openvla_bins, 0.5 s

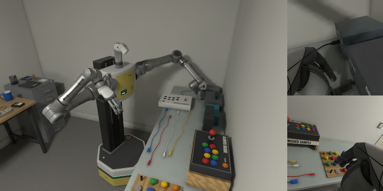R -168 72 1093, 26 84 48, 55 28 -79, 104, tips 9 -10 133, 25 112 135, 7 113 135, -11 113 131. L 582 21 1836, 39 85 36, -21 46 -86, 10, tips 17 -32 122, 18 -69 124, 7 -47 80, -11 -43 71. Base. Camera 904, -1 -88 -47

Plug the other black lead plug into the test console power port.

128 128 128 128 128 128 255 128 128 128 128 128 128 128 128 128 128 128 128 127 137 132 126 127 123 24 128 128 128 128 128 128 128 128 128 128 128 128 128 128 128
